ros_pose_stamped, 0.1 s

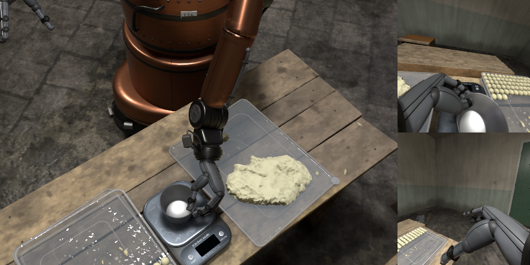R 488 -232 359, 65 48 -60, 73 -63 28, 81, tips 13 -10 103, 18 89 104, 3 90 105, -11 90 102. L 698 150 79, 67 -49 -56, -47 -86 19, 5, tips 13 -30 104, 19 -47 105, 4 -47 105, -10 -44 102. Camera 1110 201 988, -56 -7 -82, -15 99 2
right_pose: {position: {x: 0.4882, y: -0.2323, z: 0.3588}, orientation: {x: -0.784, y: -0.428, z: -0.445, w: 0.062}}
right_gripper: {position: 0.0806}
right_thumb: {thumb_x: 0.0125, thumb_y: -0.0103, thumb_z: 0.1033}
right_index: {index_x: 0.0178, index_y: 0.0890, index_z: 0.1043}
right_middle: {middle_x: 0.0033, middle_y: 0.0896, middle_z: 0.1053}
right_ring: {ring_x: -0.0106, ring_y: 0.0899, ring_z: 0.1022}
left_pose: {position: {x: 0.6983, y: 0.1501, z: 0.0791}, orientation: {x: 0.864, y: -0.174, z: 0.429, w: 0.197}}
left_gripper: {position: 0.0045}
left_thumb: {thumb_x: 0.0130, thumb_y: -0.0301, thumb_z: 0.1040}
left_index: {index_x: 0.0185, index_y: -0.0474, index_z: 0.1053}
left_middle: {middle_x: 0.0038, middle_y: -0.0470, middle_z: 0.1049}
left_ring: {ring_x: -0.0105, ring_y: -0.0438, ring_z: 0.1016}

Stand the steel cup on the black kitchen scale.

right_pose: {position: {x: 0.4880, y: -0.2321, z: 0.3590}, orientation: {x: -0.784, y: -0.428, z: -0.445, w: 0.061}}
left_pose: {position: {x: 0.6840, y: 0.1624, z: 0.0950}, orientation: {x: 0.863, y: -0.178, z: 0.428, w: 0.198}}
left_gripper: {position: 0.0480}
left_thumb: {thumb_x: 0.0130, thumb_y: -0.0021, thumb_z: 0.1046}
left_index: {index_x: 0.0180, index_y: -0.0722, index_z: 0.1058}
left_middle: {middle_x: 0.0038, middle_y: -0.0709, middle_z: 0.1054}
left_ring: {ring_x: -0.0110, ring_y: -0.0718, ring_z: 0.1027}
